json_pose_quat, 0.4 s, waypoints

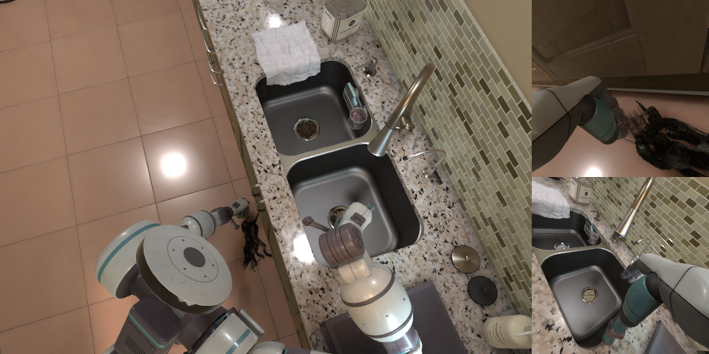R 589 -223 1097, 0 0 -100, 100 0 0, 119, tips 21 -14 152, 30 130 154, 6 130 155. L 633 280 38, 12 -14 -98, -98 -18 -9, 2, tips 21 -38 153, 29 -60 154, 6 -61 154. Camera 196 -250 2255, 28 25 -93, 67 -74 1
{"right": {"position": [0.589, -0.223, 1.097], "rotation": [0.000, -0.707, -0.707, 0.000], "gripper": 0.119, "thumb": [0.021, -0.014, 0.152], "index": [0.030, 0.130, 0.154], "middle": [0.006, 0.130, 0.155]}, "left": {"position": [0.633, 0.280, 0.038], "rotation": [0.016, 0.762, -0.641, 0.092], "gripper": 0.002, "thumb": [0.021, -0.038, 0.153], "index": [0.029, -0.060, 0.154], "middle": [0.006, -0.061, 0.154]}}

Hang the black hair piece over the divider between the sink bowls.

{"right": {"position": [0.588, -0.223, 1.098]}, "left": {"position": [0.603, 0.297, 0.109], "rotation": [0.015, 0.761, -0.641, 0.097], "gripper": 0.000, "thumb": [0.021, -0.050, 0.153]}}
